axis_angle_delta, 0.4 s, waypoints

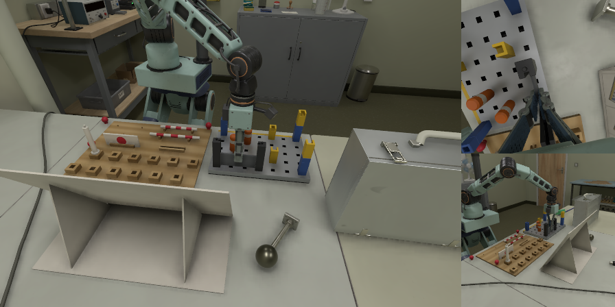R 402 424 70, 0 0 -100, 99 15 0, 5. Base. Camera 961 534 533, -76 -18 -63, -26 97 3

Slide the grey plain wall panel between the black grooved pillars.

position: -0.1 0.0 0.0; rotation: 0.16 0.79 -0.60 0.1; gripper: 2.0
